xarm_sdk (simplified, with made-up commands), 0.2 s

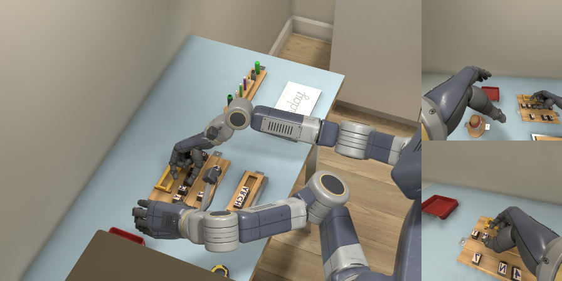R 691 -48 56, -8 57 -82, 99 14 0, 15, tips 15 26 124, 15 68 126, 6 43 74, -10 40 66, -22 39 60. L 559 174 291, 39 -51 -77, -87 -47 -13, 96, tips 15 12 123, 21 -106 124, 4 -106 125, -13 -107 122, -28 -104 102. Camera -46 810 1545, 38 -52 -77, -84 -53 -6
right.set_servo_cartesian([691.5, -47.5, 56.2, -179.8, -35.0, 97.9])
right.set_gripper_position(132)
right.move_thumb(15.1, 25.7, 124.4)
right.move_index(15.2, 68.0, 125.6)
right.move_middle(6.0, 43.2, 74.1)
right.move_ring(-9.7, 40.2, 65.9)
right.move_little(-21.7, 39.4, 59.5)
left.set_servo_cartesian([559.2, 174.1, 290.7, -170.7, -38.7, -67.4])
left.set_gripper_position(850)
left.move_thumb(15.0, 12.0, 123.1)
left.move_index(21.1, -105.6, 124.2)
left.move_middle(4.0, -106.2, 125.3)
left.move_ring(-12.6, -106.9, 121.5)
left.move_little(-28.2, -104.4, 102.2)

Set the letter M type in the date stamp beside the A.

right.set_servo_cartesian([691.6, -46.2, 52.6, -180.0, -35.1, 97.9])
right.move_thumb(14.9, 25.6, 124.4)
right.move_index(15.5, 67.5, 125.5)
right.move_middle(6.0, 43.2, 74.2)
right.move_ring(-9.7, 41.0, 65.8)
right.move_little(-21.6, 39.5, 59.2)
left.set_servo_cartesian([559.0, 174.0, 290.8, -170.6, -38.8, -67.5])
